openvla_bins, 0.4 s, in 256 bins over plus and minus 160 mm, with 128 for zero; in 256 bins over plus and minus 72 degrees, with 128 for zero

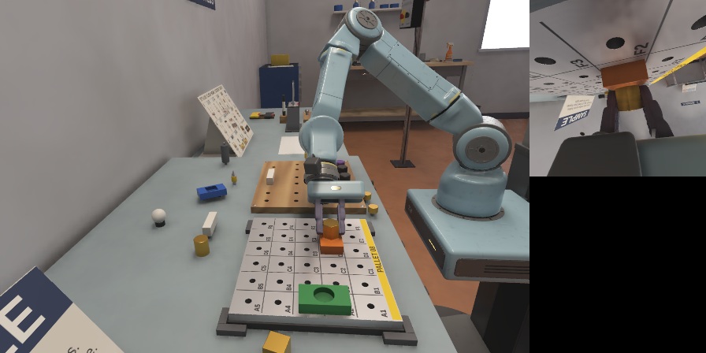R 108 94 593, -4 92 -40, 99 0 -12, 27. Base. Camera 359, -5 -92 -38

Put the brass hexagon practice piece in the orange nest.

128 129 128 128 128 128 150 128 128 128
